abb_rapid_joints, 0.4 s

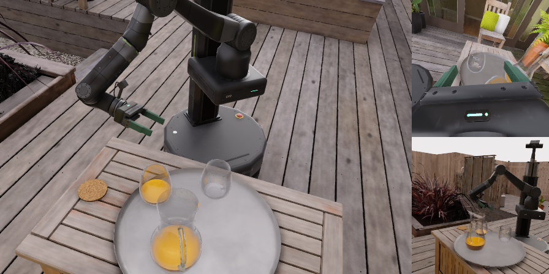R joints 77 70 57 60 105 26, 324 -454 677, 70 67 -23, 71 -63 32, 110. Torso joints 257. Camera 1120 -732 1362, -65 39 -65, 45 89 8
MoveAbsJ [76.9,69.9,57.0,60.1,104.9,25.9], vmax, fine, tool0;
g_MoveTo 110.0;
Set_torso [256.5];

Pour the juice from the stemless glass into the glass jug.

MoveAbsJ [81.0,79.2,50.3,70.7,103.0,36.8], vmax, fine, tool0;
